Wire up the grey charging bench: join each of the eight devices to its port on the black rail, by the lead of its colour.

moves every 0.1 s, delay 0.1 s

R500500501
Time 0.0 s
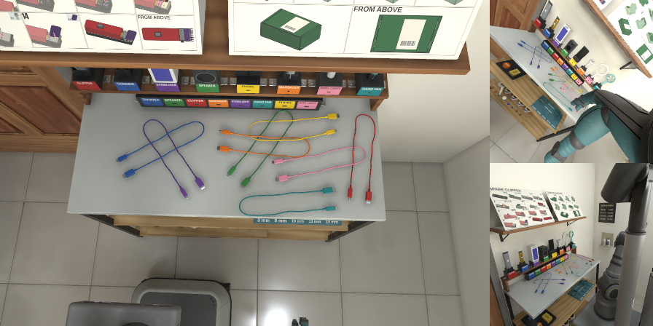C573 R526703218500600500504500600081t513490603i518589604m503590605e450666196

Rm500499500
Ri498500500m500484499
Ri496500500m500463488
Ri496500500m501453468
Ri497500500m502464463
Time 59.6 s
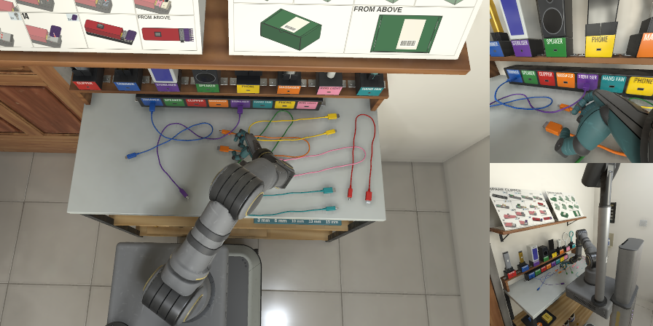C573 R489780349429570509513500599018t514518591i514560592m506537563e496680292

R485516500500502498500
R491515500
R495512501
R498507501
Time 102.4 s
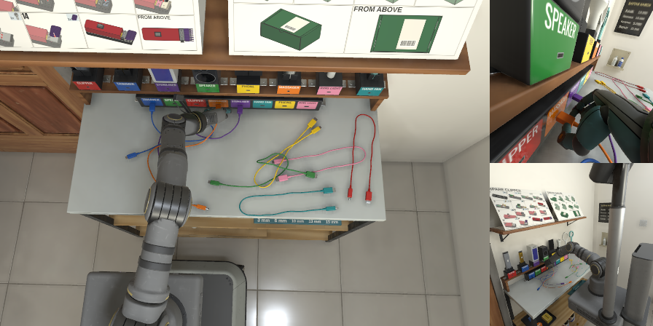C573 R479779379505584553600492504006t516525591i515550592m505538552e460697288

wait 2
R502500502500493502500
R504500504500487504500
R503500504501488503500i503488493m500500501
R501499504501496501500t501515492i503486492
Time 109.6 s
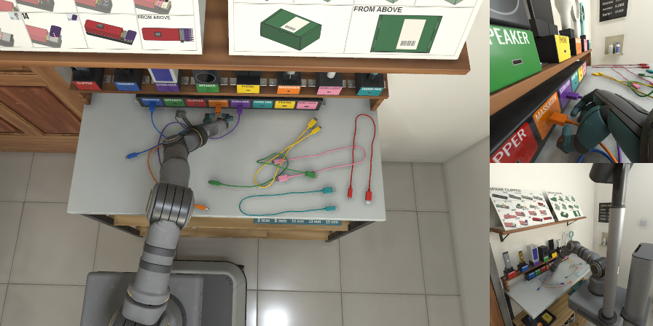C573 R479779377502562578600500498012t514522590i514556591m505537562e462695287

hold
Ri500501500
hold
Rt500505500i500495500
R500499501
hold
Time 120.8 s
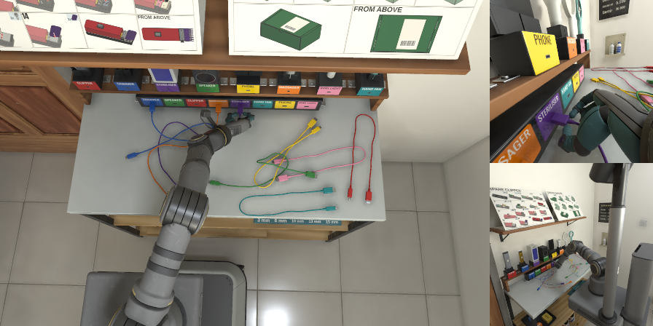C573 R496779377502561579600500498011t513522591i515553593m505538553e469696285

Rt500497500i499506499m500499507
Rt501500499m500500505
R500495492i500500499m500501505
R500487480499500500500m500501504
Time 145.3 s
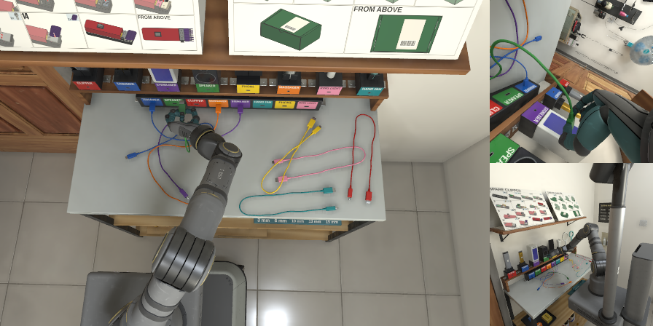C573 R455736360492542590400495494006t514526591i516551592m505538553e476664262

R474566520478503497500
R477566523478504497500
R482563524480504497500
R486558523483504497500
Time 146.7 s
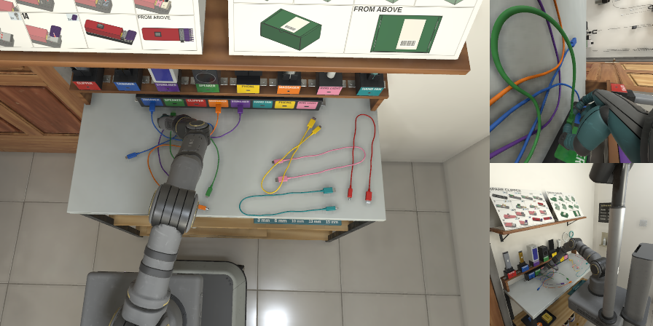C573 R443778374502575566400501503006t514526591i516551592m505538553e465690285

R501501504504499499500
R501502508509498498500
R501503510511498497500
R501502510510499497500
R501501509
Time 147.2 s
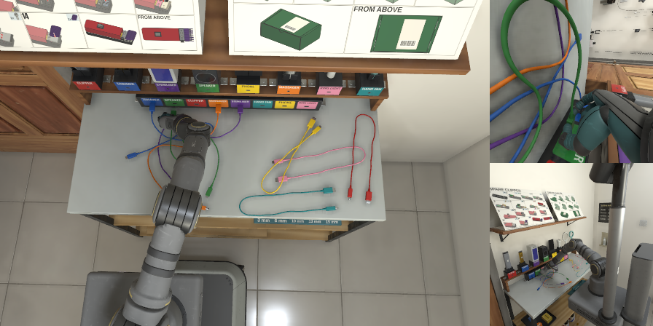C573 R443779377503568573400503501006t514526591i516551592m505538553e467693285

R501499507503500499500
R500499504
R500499502501500500500
hold
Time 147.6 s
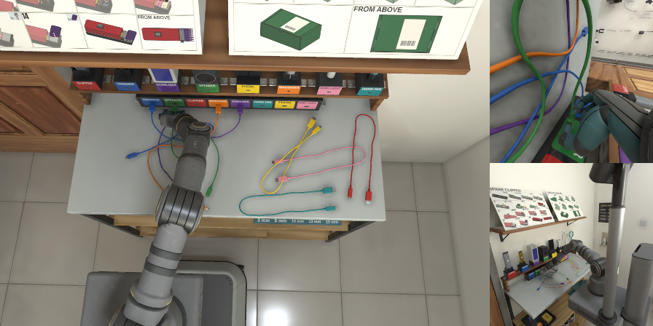C573 R443779379504565576400504501006t514526591i516551592m505538553e467694286

hold
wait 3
R500500501
hold
hold
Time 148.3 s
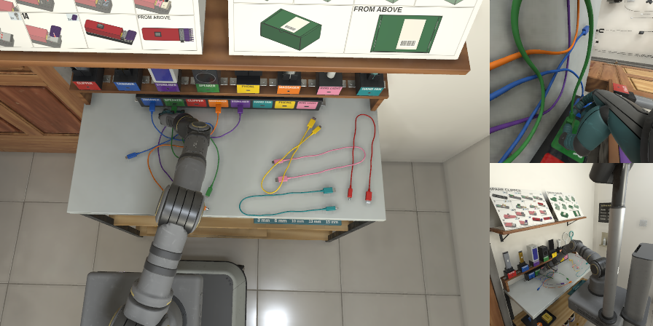C573 R443779379504564576400504501006t514526591i516551592m505538553e467694286

R500500500
R500500501
R500500502
R500500502
R501500503
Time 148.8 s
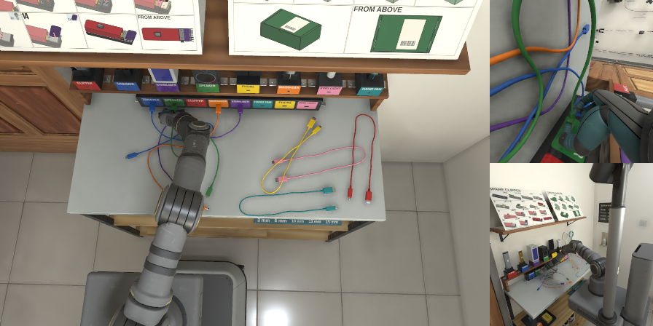C573 R443779380504564576400504501006t514526591i516551592m505538553e467695286

R501500503
R501500504
hold
hold
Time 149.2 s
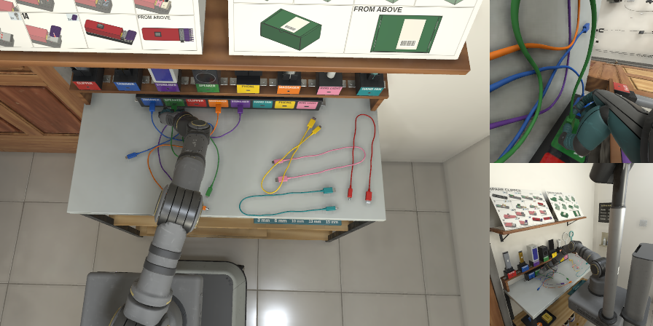C573 R443779381503564576400504501006t515526591i516551592m505538553e466696286

hold
Rt504522487i505479484
Rt504522486
Rt504523486
R502500502500499500500
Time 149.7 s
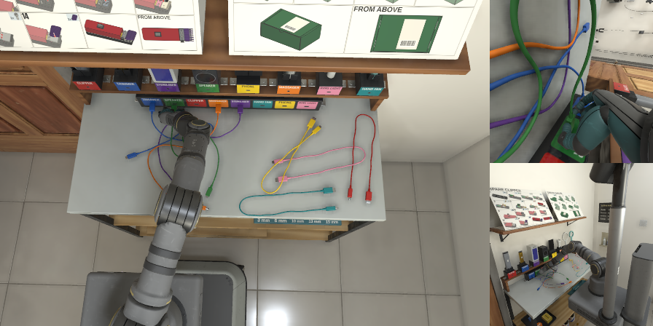C573 R443779381503564576400504501006t516526591i515551592m505538553e466696286

R503499503500494499500
R504500504500489497500
R503500504500490497500
R502500503500497499500
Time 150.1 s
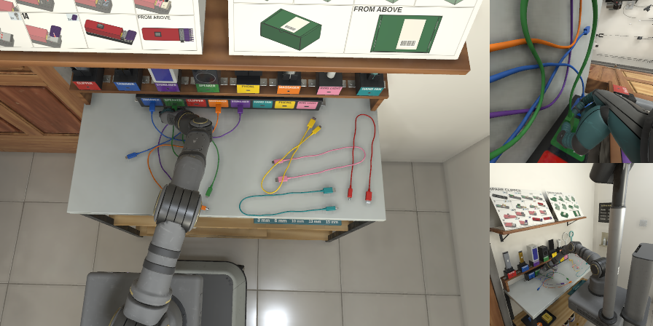C573 R444779381498564577401506492006t518526591i515551592m505538553e465698287

R499499504501511503500e508495496
R497499504501522506500
R498499504500519505500
R500500504499508502500t499522486i505478483
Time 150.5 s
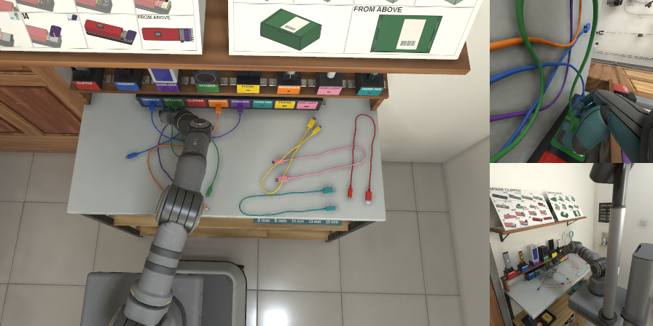C573 R443779382507564577400502507006t518526591i515551592m505538553e468696286

R504500504500491497500
R506499504500479495500
R505500504499481495500
R503500504499492498500
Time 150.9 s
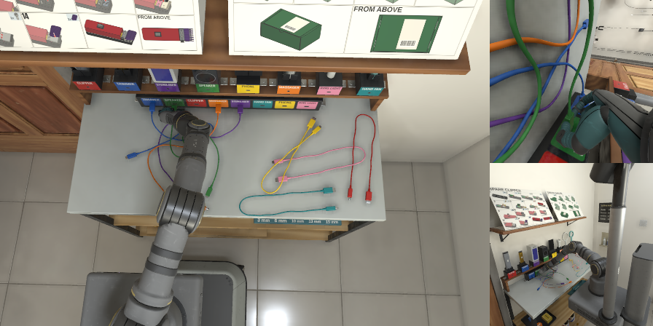C573 R443778382499564577400505494006t518526590i515551591m505538553e465699287

R499500504500510502500
R497500504501522506500
R498500504500519505500
R500500503500508502500
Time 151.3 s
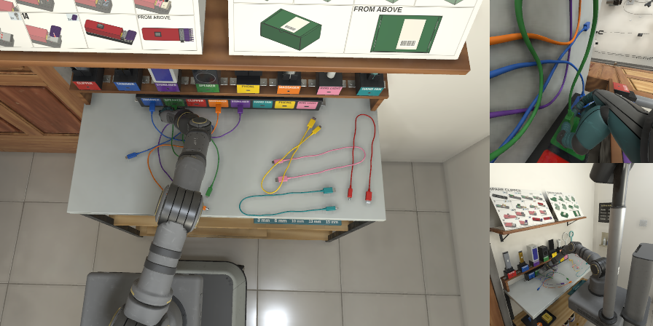C573 R443779382507564577400502507006t517526591i516551591m505538553e468696286

R503500504500491497500
R505500504500479494500
R505500504499481495500
R503500504499492498500
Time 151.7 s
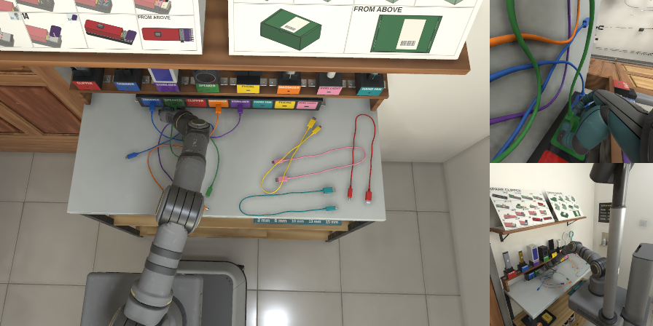C573 R443779382499564577400505494006t517526591i516551591m505538553e465699287

R500500505500510503500
R497500505501522506500
R498500505500519505500
hold
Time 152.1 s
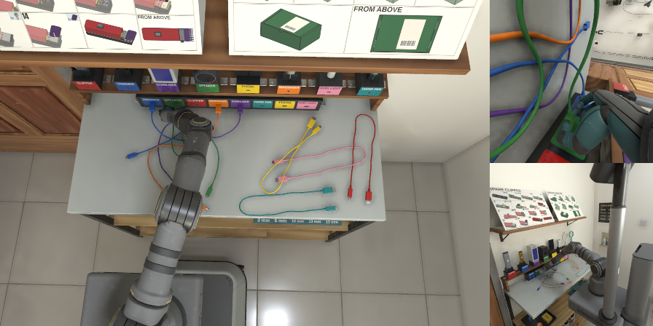C573 R443779383506564577400501507006t517526591i516551591m505538553e467697286

R502500504500497499500
R503500504500490497500
R503500504500490497500
hold
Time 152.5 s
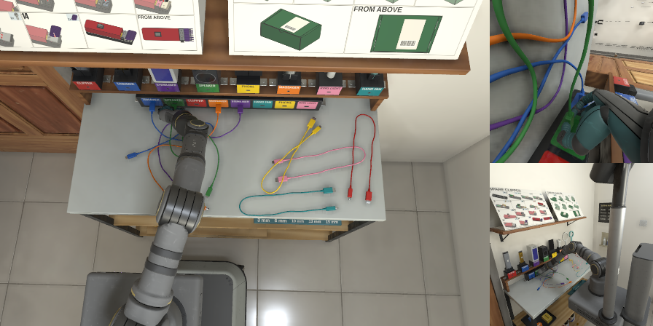C573 R443779383504564577400503503006t517526590i516551591m505538553e466697287

Rt498522486
hold
hold
R500500502t499512494i502488493
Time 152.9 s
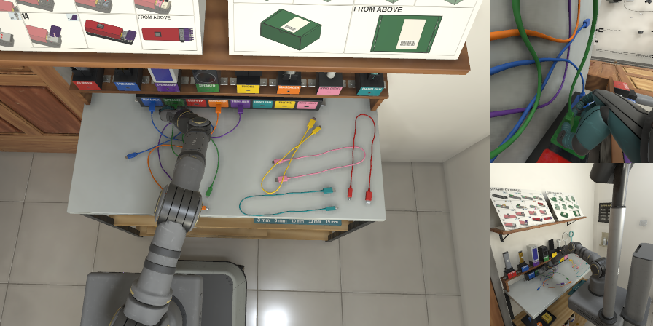C573 R443779383503564577400504500006t517526590i516551591m505538553e466698287

R500499501t501500500i500499500
R500500500t501499500i500501500
R500500499t500498500i499502500
R500500496t500497500i500502500
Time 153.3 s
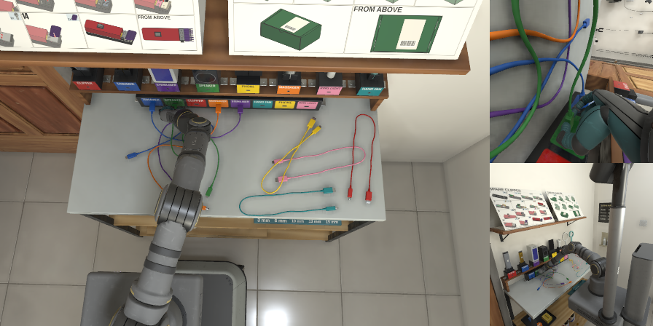C573 R443779383503564577400504501007t517525590i516552592m505538553e466697287

R500500492t500497500i500503500e508495496
R500500488t498493500i499507500m500499503
R500500488t498496500m500498506
R500500492t498498500m500498506
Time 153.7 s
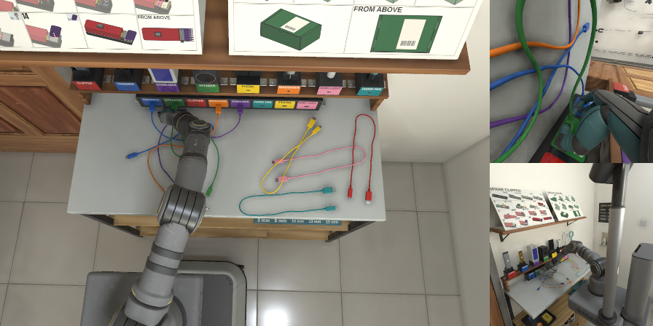C573 R443779380503564577400504501015t516519590i515557592m505537554e469695285

Rt498500500m500500506
hold
Rm500501503
hold
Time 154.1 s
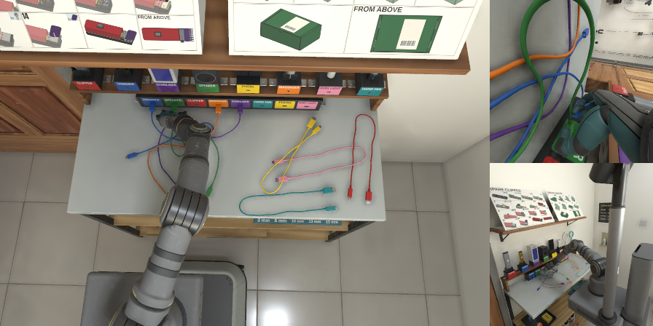C573 R443779378503564577400504501017t514519590i514560592m505537561e469694285

hold
Rt500505500i500495500
hold
Ri500495500
Ri501495500
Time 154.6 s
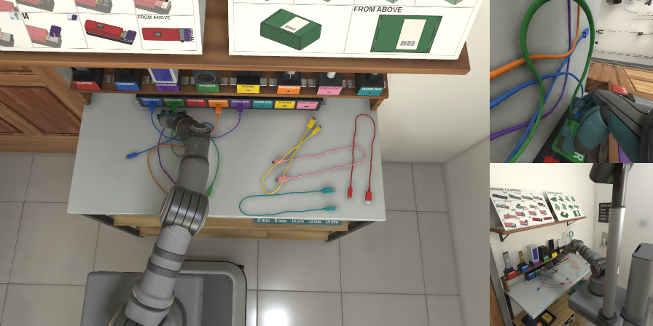C573 R443779378503564577400504501011t514523591i514555592m505537562e469694285

Rt501502500i501495500
Ri501495500
Rt500503500i500495500
Rt500503500i500495500
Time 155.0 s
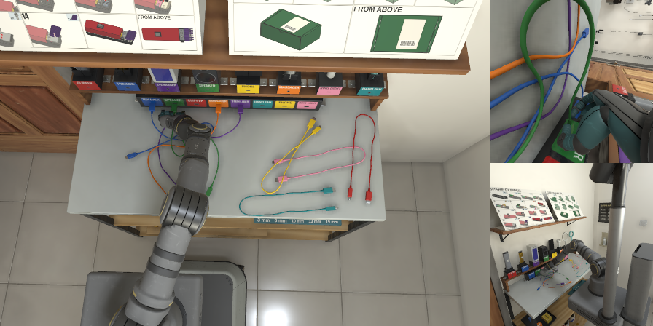C573 R443779378503564577400504501006t515525591i515550592m505537562e469694285

R500499500t500503498i501496497
Rt501513493i503487491m500500498
Rt503521487i505481485m500500497
Rt503524485i505479483
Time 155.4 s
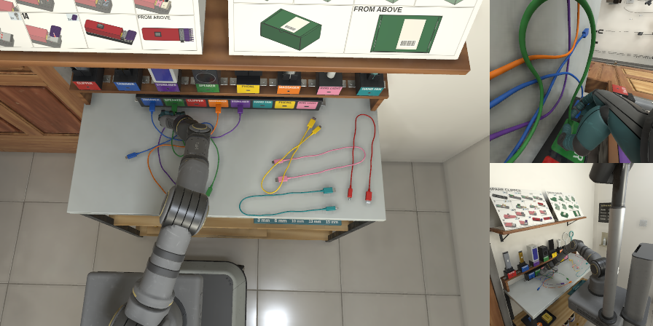C573 R443779378503564577400504501006t515525591i515549592m506537560e469694285

Rt503525484i506477482m500500497
hold
Rm500500497
R500500500t503525483
hold
Rm500500498
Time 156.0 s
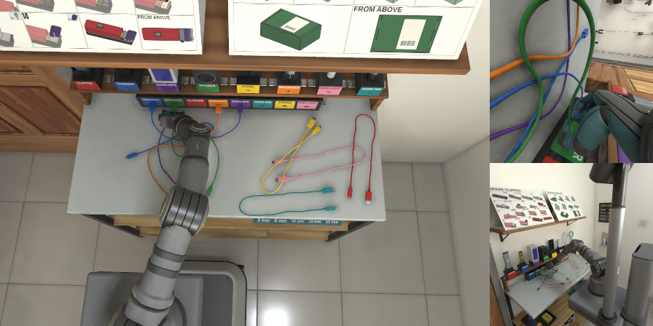C573 R443779378503564577400504501006t515525592i515549593m506537555e469694285

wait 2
Rm500500498
R501499501
R501498502
R501498503
R501498504
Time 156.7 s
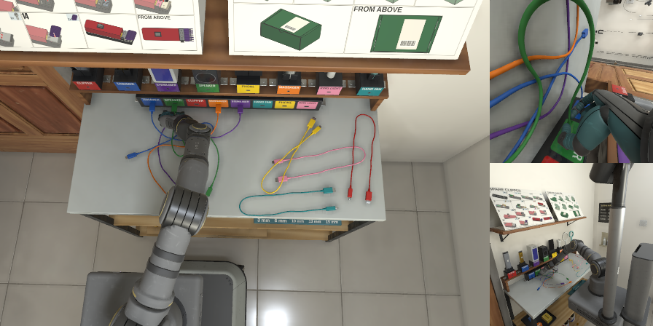C573 R443778378503564577400504500005t515525592i515550593m506537553e469694285

R501499506
R502499507
R502499507
R501498506
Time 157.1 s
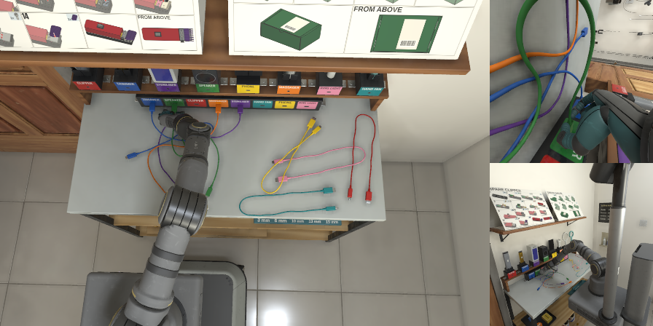C573 R443778379503564577400504500005t517525592i515549592m506537553e468695285

R500499506
R500501506
R501501506
R503500506
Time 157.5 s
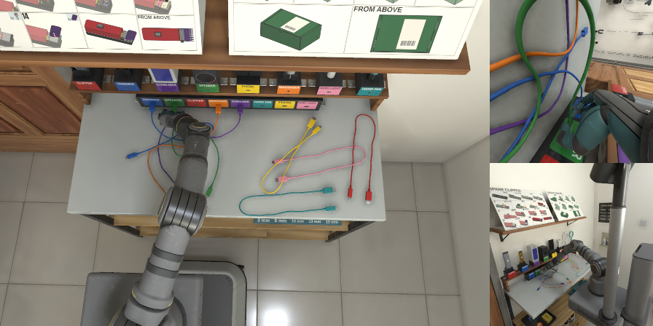C573 R443778379503564577400504500006t518525592i515549592m506537553e468695285

R504500504
R504499503
R503498503
R502498503
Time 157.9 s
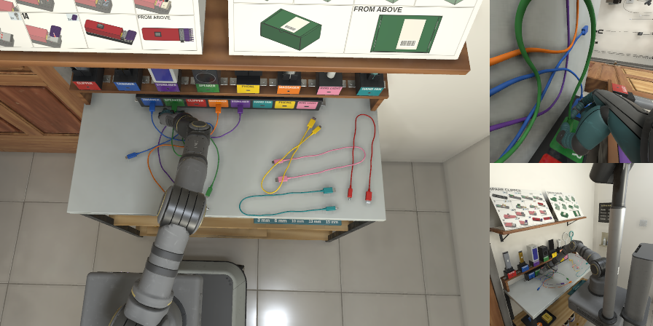C573 R443778380503564577400504500005t518525592i515549592m506537553e468695285

R502499503t499525482m500501499
hold
hold
R501500501
R500500499
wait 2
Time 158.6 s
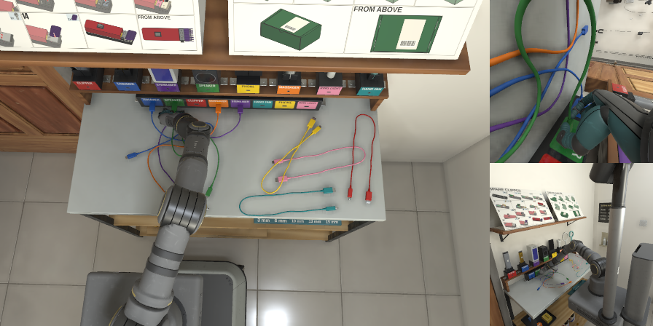C573 R443778379503564577400504501006t517525592i515549592m506538552e468695285

hold
hold
hold
R500500498
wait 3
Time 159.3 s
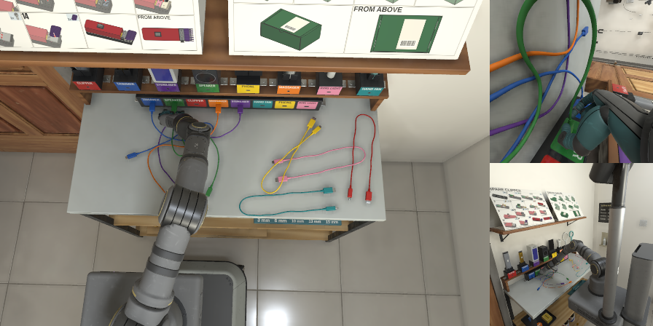C573 R443779379503564577400504501006t515525592i515549593m506538552e469695285

Rt500520488i504481487
Rt500508496i502493496
Rt500499500i500501500
Rt500498500
Rt500498500i499503500
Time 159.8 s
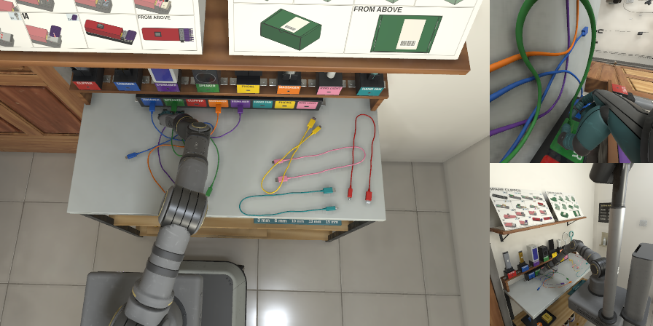C573 R443778379503564577400504501007t516524592i515550592m506538552e469694285

Rt500497500i499503500
Rt500495500i499506500m500500502
R501500500t499493500i499509499m500499505
Rt498496499
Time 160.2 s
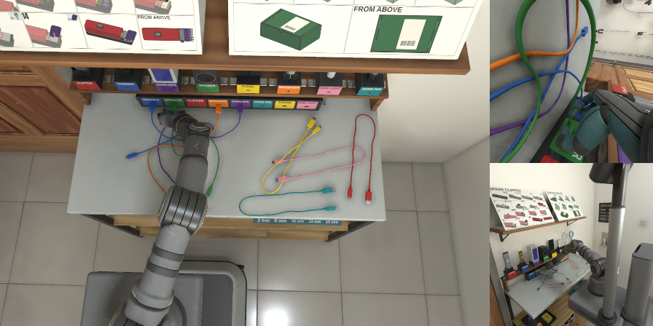C573 R443778379503564577400504501015t515519592i514556592m506538554e468695285

Rm500500505
Rm500500505
Rt500501499
R500498498m500499503
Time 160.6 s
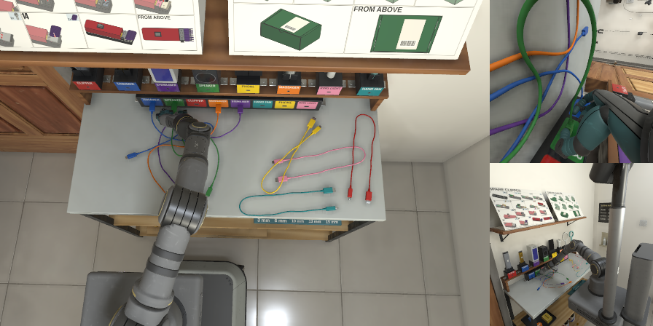C573 R443778379503564577400504501018t514518591i514560592m506537560e469695285

R499491487499500500500
R499483473498500499500
R497476457497500497500
R495474446496500496500
